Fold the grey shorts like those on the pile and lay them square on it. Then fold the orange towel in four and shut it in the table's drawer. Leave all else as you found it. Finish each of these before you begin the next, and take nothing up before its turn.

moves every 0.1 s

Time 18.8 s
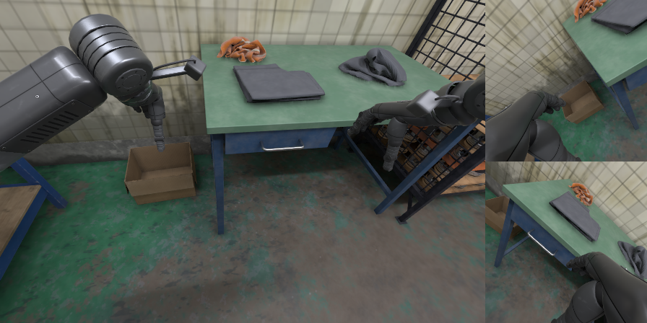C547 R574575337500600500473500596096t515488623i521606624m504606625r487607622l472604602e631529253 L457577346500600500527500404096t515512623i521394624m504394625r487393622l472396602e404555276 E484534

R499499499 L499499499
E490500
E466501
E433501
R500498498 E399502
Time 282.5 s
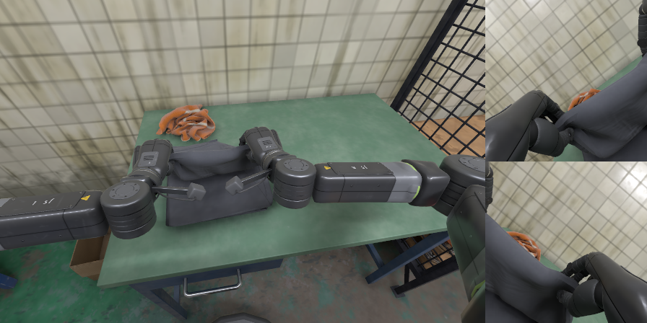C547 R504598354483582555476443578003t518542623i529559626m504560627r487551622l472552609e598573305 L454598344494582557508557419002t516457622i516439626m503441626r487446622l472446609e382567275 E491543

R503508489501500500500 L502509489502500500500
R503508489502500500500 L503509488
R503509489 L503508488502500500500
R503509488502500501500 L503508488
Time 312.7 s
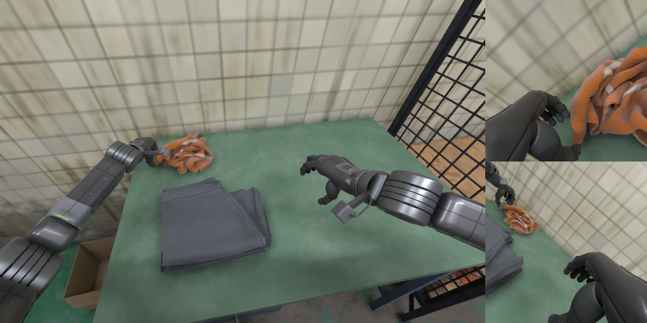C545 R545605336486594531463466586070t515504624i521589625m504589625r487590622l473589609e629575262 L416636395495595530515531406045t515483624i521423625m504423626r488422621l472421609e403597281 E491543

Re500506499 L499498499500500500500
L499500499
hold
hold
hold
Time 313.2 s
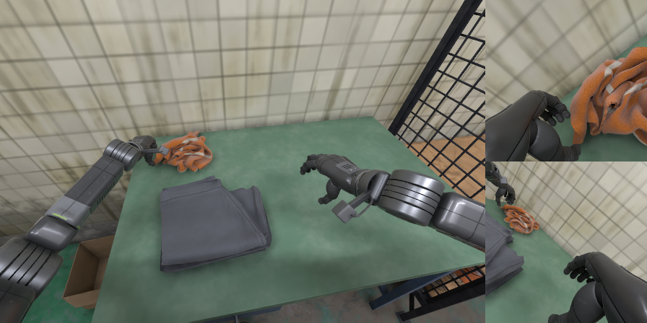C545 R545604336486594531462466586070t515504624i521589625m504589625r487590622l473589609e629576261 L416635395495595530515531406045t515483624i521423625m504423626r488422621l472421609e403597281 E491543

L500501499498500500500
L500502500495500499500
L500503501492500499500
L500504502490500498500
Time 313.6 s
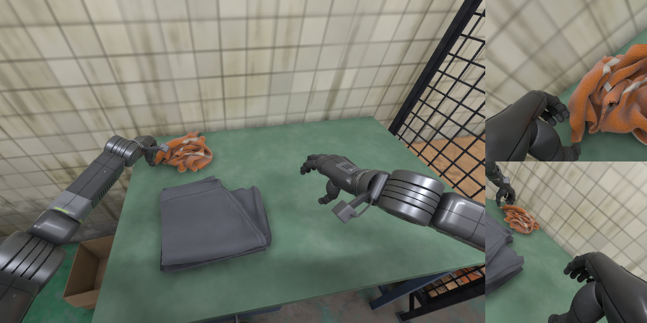C545 R545604336486594531463466586070t515504624i521589625m504589625r487590622l473589609e629576261 L416636395496597525515525404045t515483624i521423625m504423626r488422621l472421609e404595283 E491543

L500505501489500498500
L501505501489500498500
L500504501491500499500
L500502501494500499500
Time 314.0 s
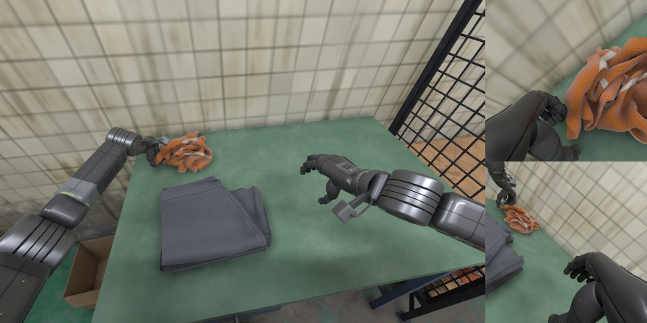C545 R545604336486594531463466586070t515504624i521589625m504589625r487590622l473589609e629576261 L416638395498600509515509402045t515483624i521423625m504423626r488422621l472421609e409590289 E491543

L499501500497500499500
hold
hold
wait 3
L499499498
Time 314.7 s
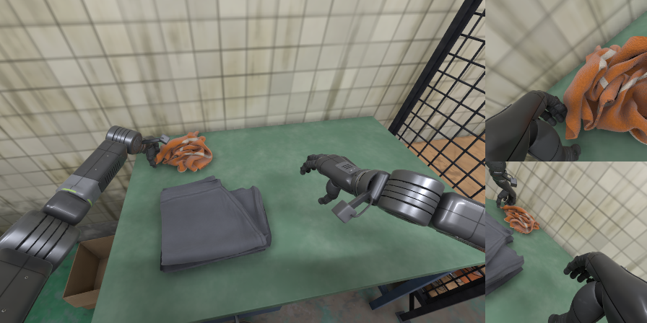C545 R545604336486594531463466586070t515504624i521589625m504589625r487590622l473589609e629576261 L416639395499600507515507401045t515483624i521423625m504423626r488422621l472421609e410589290 E491543

hold
hold
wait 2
L499500499
L499502499
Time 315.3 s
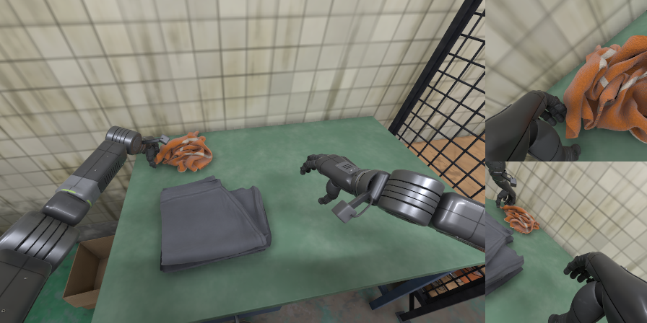C545 R545604336486594531463466586070t515504624i521589625m504589625r487590622l473589609e629576261 L416639395499600507515507401045t515483624i521423625m504423626r488422621l472421609e410589290 E491543

L500503499
L500502499
L500502500
L499502500
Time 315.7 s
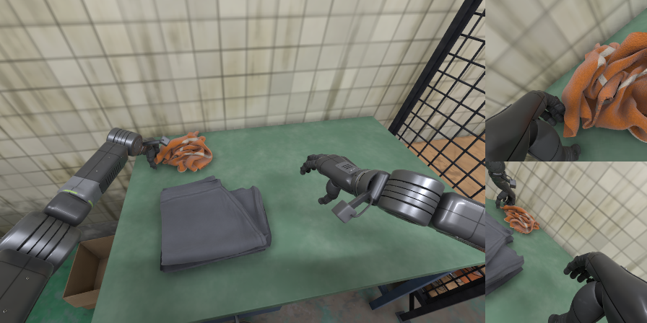C545 R545604336486594531463466586070t515504624i521589625m504589625r487590622l473589609e629576261 L416640395499600507515507401045t515483624i521423625m504423626r488422621l472421609e410590290 E491543

L499502500
L499502499
hold
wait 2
L500502499499500500500t499500500
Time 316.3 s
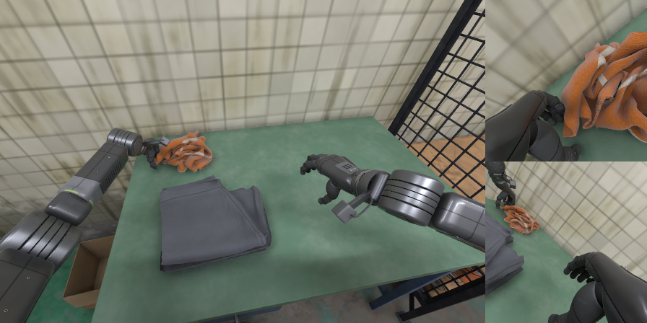C545 R545604336486594531463466586070t515505624i521589625m504589625r487590622l473589609e629576261 L416641396499600507515507401046t515484624i521423625m504423626r488422621l472421609e410590290 E491543

L501503499498500500500i500500501
L502503500497500500500
L502502499497500500500t500501500
L501502499i501500500
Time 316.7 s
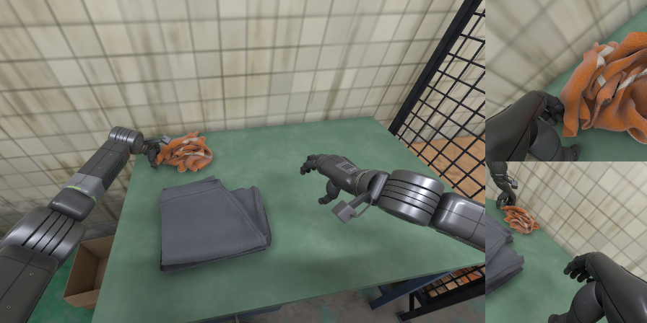C545 R545604336486594531463466586070t515504624i521589625m504589625r487590622l473589609e629576261 L417641396499600504515504401046t514484624i521423626m504423626r488422621l472421609e412588292 E491543

hold
Lt501500500
Lm499500500
hold
Lt500495500i500506500m500505500r500505500l500505500
hold
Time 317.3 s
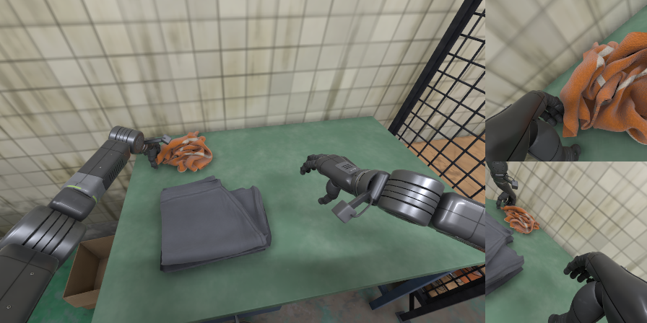C545 R545604336486594531463466586070t515505624i521589625m504589625r487590622l473589609e629576261 L417641396499600504515504401045t515483624i521423626m504423625r488423622l472422609e412588292 E491543

Lt500495500m500505500r500505500l500505500
Lt500496500i500506500m500505500r500505500l500505500
Lt500496500i500506500m500505500r500505500l501505500
Lt500496500i500506500m500505500r500505500l501505500
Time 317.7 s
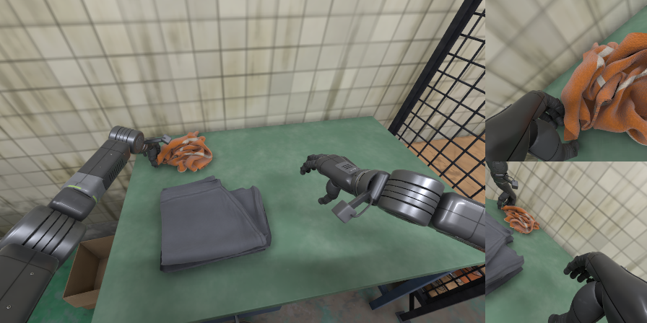C545 R545604336486594531463466586070t515504624i521589625m504589625r487590622l473589609e629576261 L417641396499600504515504401033t515478624i521429626m504430625r488430622l472429609e412588292 E491543

Lt500496500i500507500m500505500r500505500l500505500
Lt500496500i500507500m500505500r500505500l500505500
L499503498t500496500i500507499m500505500r500505500l500505500
Lt500495500i500508499m500506500r500505500l500505500
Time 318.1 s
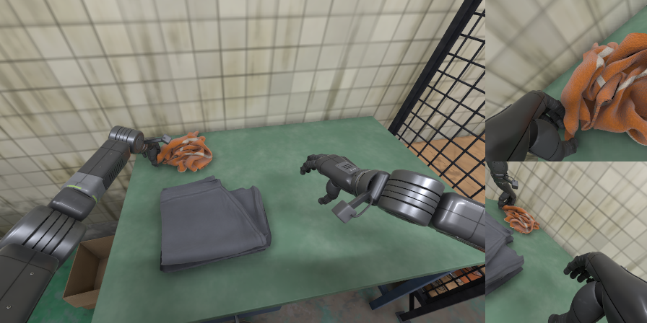C545 R545604336486594531463466586070t515504624i521589625m504589625r487590622l473589609e629576261 L417641396499600504515504401022t515473624i521436626m504436626r488436622l472435609e412588292 E491543

Lt500495500i500507500m500506500r500505500l500505500
Lt500495500i500505500m500506500r500505500l500505500
Lt500495500i500506500m500506500r500505500l500505500
Lt500495500i500507500m500506500r500505500l500505500
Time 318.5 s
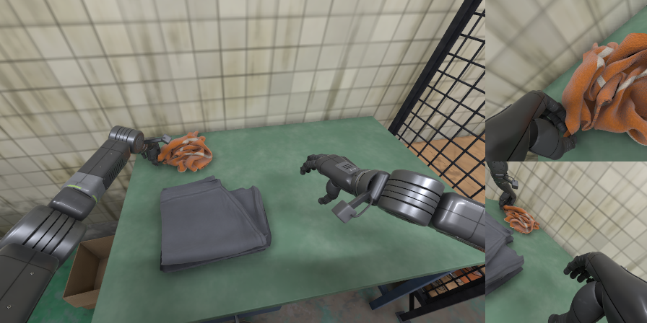C545 R545604336486594531463466586070t515504624i521589625m504589625r487590622l473589609e629576261 L417640396499600504515504401008t515467625i521443626m504444626r488443622l472442609e412588292 E491543

L499504498t500495500i500507500m500506500r500505500l500505500
Lt500495500i500508499m500506500r500505500l500506500
Lt500494500i500508498m500506500r500505500l500506500
Lt500493499i499504498m500505499r500505500l501506500
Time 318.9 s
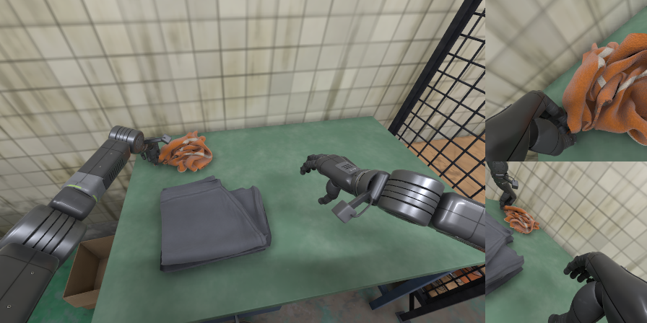C545 R545604336486594531463466586070t515504624i521589625m504589625r487590622l473589609e629576261 L417640396499600504515504401001t515465626i522448626m504450626r488449622l472449609e413588292 E491543

L500503497t501490497i499508497r500505500
Lt502474490i498516494m501508496
Lt505461481i497523490m501511494
L499503498t506457477i495523488m502512493
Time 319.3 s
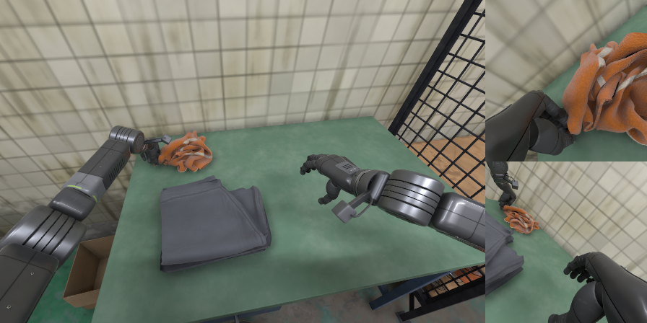C545 R545604336486594531463466586070t515504624i521589625m504589625r487590622l473589609e629576261 L417641396499600504515504401000t514463625i524452625m502452626r488453622l473451609e412588292 E491543

Li493520489m502512493
L498503499i495522489
Li496523488
Lt507460478
Lt507459478
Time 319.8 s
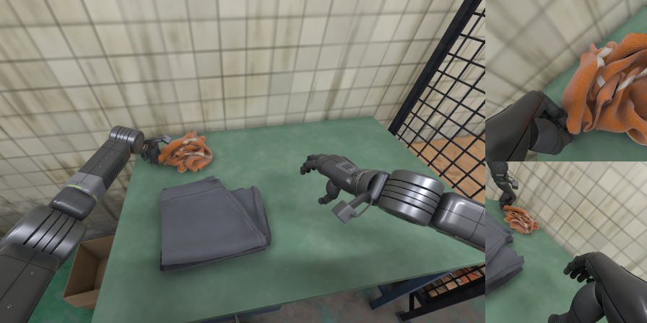C545 R545604336486594531463466586070t515504624i521589625m504589625r487590622l473589609e629576261 L417641396499600504515504401000t513462625i522450626m503452626r488453622l473452609e413588292 E491543

Li496524488
hold
hold
Lm502512493
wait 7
L499498499501500500500
L499495498502499500500
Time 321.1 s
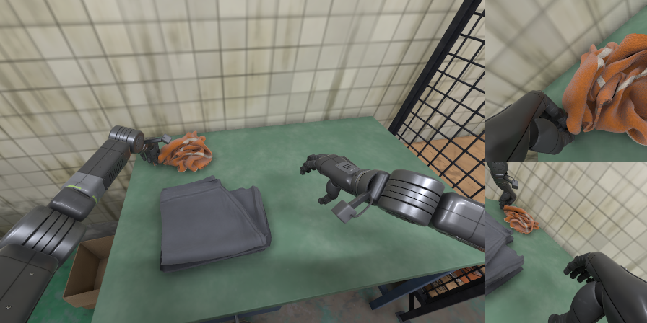C545 R545604336486594531463466586070t515504624i521589625m504589625r487590622l473589609e629576261 L417640396499600504515504401000t513462625i522450626m503452626r488453622l473452609e412588292 E491543

L500488498503499500500
L501481499503500501500
L502476500503500501500
L502476500503500500500
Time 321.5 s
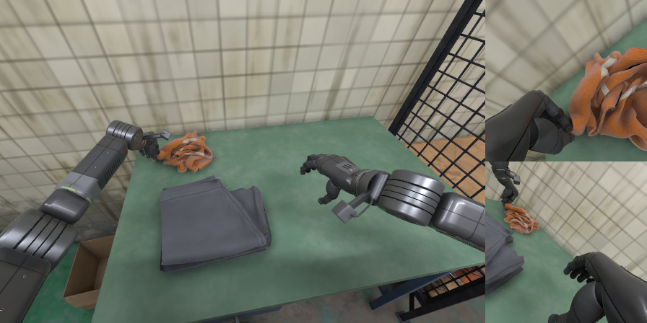C545 R545604336486594531463466586070t515505624i521589625m504589625r487590622l473589609e629576261 L418634396498600508516508402000t513462625i522450626m503452626r488453622l473452609e409588290 E491543

R500499499 L502476500505500500500
L503476500506500501500
L504477500507500501500
L504477500506500501500
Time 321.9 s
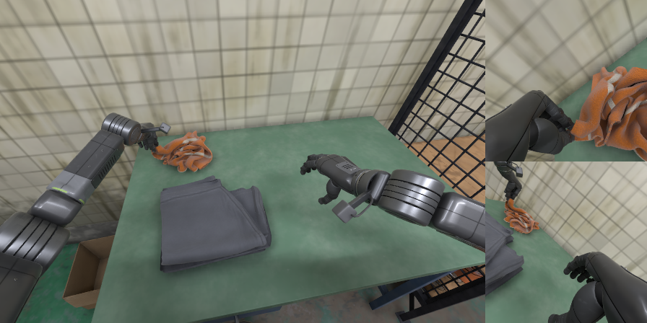C545 R545604336486594531463466586070t515504624i521589625m504589625r487590622l473589609e629576261 L419624397497599517516517403000t513462625i522450626m503452626r488453622l473452609e406588289 E491543

L505478500505500501500
L505476501504500500500
L505477501504500500500
L505476501504500501500
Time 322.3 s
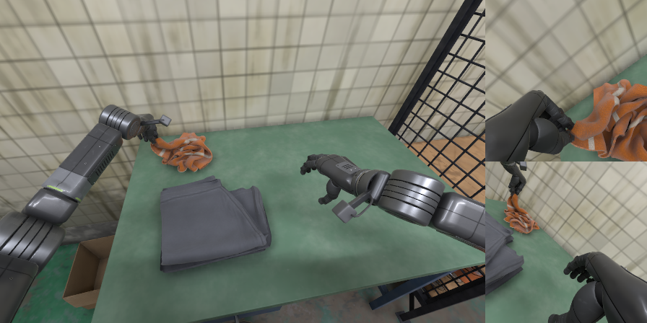C545 R545604336486594531463466586070t515504624i521589625m504589625r487590622l473589609e629576261 L422615397496597523516523404000t513462625i522450626m503452626r488453622l473452609e405587288 E491543

L505478500504500501500
L504477500504500501500
L504477501504500500500
L505477501504500500500e497492503
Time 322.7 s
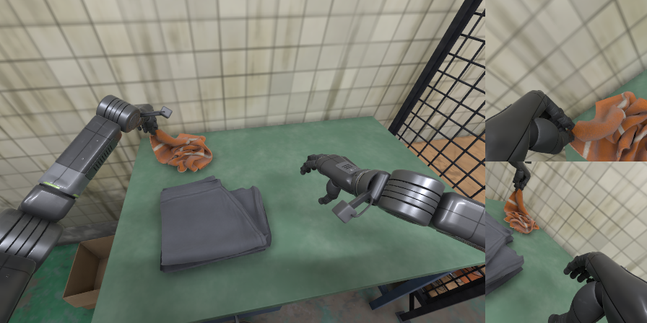C545 R545604336486594531463466586070t515504624i521589625m504589625r487590622l473589609e629576261 L424606398495596528516528405000t513461625i522450626m503452626r488453622l473452609e405586289 E491543

L505478501503501500500
L505478501503500501500
L505476501503500501500
L506477500504500500500
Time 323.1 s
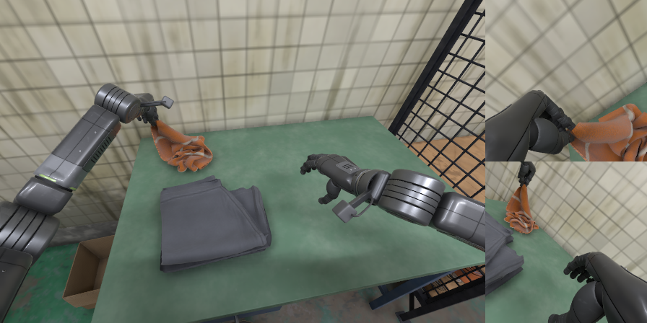C545 R545604336486594531463466586070t515504624i521589625m504589625r487590622l473589609e629576261 L426597399494595532515533407000t513461625i522450626m503452626r488453622l473452609e404582290 E491543

L504476501504500500500
L504478501503500500500
L504482500502500501500
L503487499
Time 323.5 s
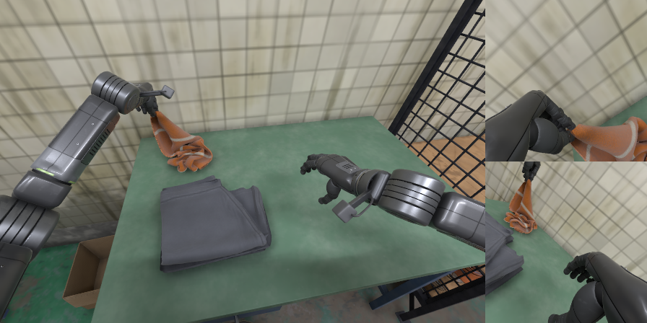C545 R545604336486594531463466586070t515504624i521589625m504589625r487590622l473589609e629576261 L428589400494593536515536408000t513461625i522450626m503452626r488453622l473452609e405580292 E491543

L501493499501500500500
hold
hold
L499499499
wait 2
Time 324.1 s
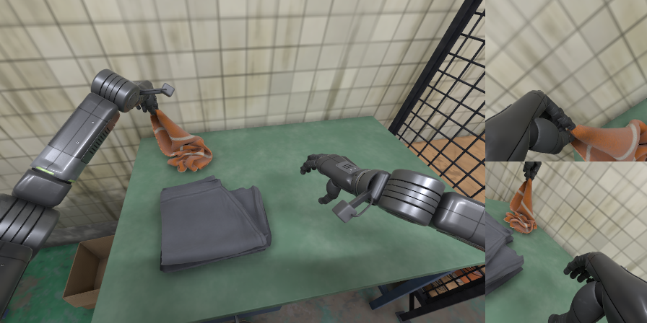C545 R545604336486594531463466586070t515504624i521589625m504589625r487590622l473589609e629576261 L428588400494593536515537408000t513461625i522450626m503452626r488453622l473452609e405580292 E491543

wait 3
R499494499e499498499 L499494499e504499500
R499486498e498494498 L499485498e509496499
R499478498e498488497 L500476498e513490499
R500473498e498484498 L499472498e514486500
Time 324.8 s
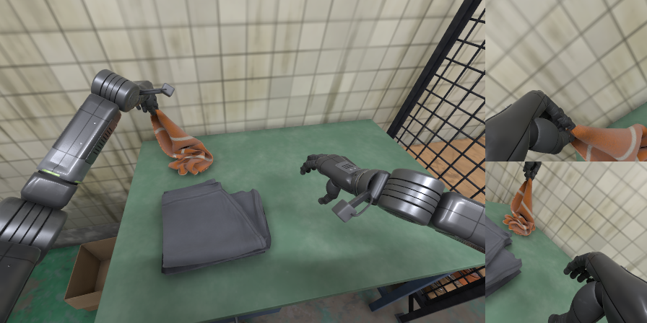C544 R545604337486594531463466586070t515504624i521589625m504589625r487590622l473589609e629578262 L428587401494593536515537408000t513461625i522450626m503452626r488453622l473452609e408582293 E491543

R500472499e498483499 L499472499e513484501
R499476500e498485499 L499477499e510484500
R499478500e498485499 L499480499e509484499
R499479499e498485498 L499480499e509484499
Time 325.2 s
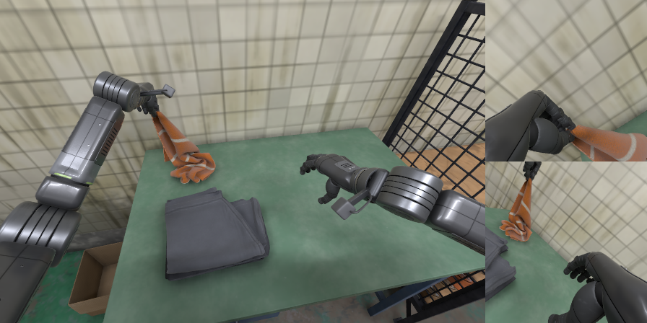C543 R544603339486594531463466586070t515504624i521589625m504589625r487590622l473589609e627580263 L428587403494593536515537408000t513461625i522450626m503452626r488453622l473452609e412584295 E491543

R499480498e498485498 L499480499e510485499
R499485498e497488497 L499485499e510489499
R499492499e498495498 Le510496499
hold
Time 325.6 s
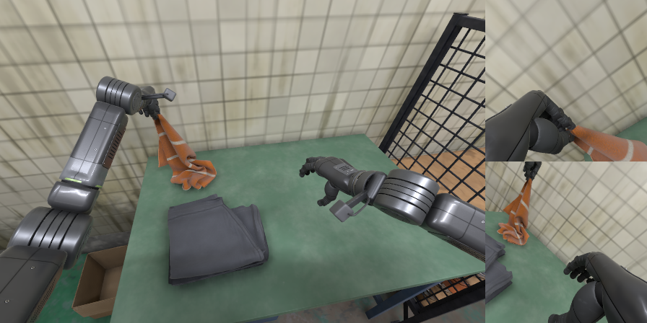C543 R544605339486594531463466586070t515504624i521589625m504589625r487590622l473589609e626583263 L428588404494593536515537408000t513461625i522450626m503452626r488453622l473452609e416587295 E491543

hold
hold
hold
hold
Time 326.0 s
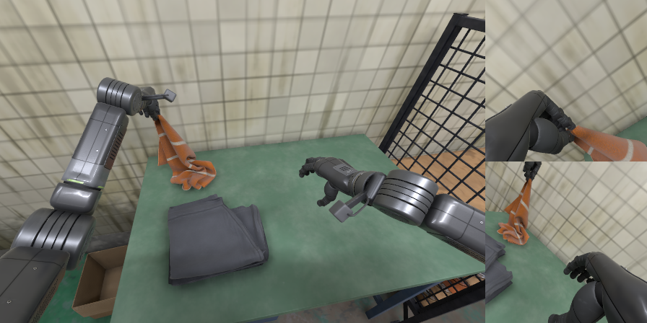C543 R544605340486594531463466586070t515505624i521589625m504589625r487590622l473589609e626583263 L427589404494593536515537408000t513461625i522450626m503452626r488453622l473452609e417588295 E491543

hold
L502494499501500500500
L505488500502500500500
L509479500504501501500
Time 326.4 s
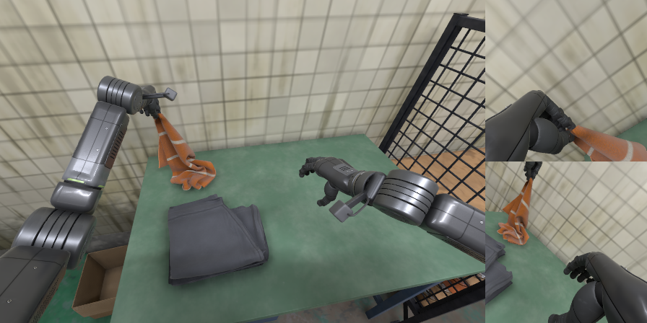C543 R544605340486594531463466586070t515504624i521589625m504589625r487590622l473589609e626583263 L429587404494593537515538409000t513461625i522450626m503452626r488453622l473452609e417587296 E491543

L511473501505501501500e497488504
L511470501506500501500e495485505
L510469501506500501500
L511471500505500500500
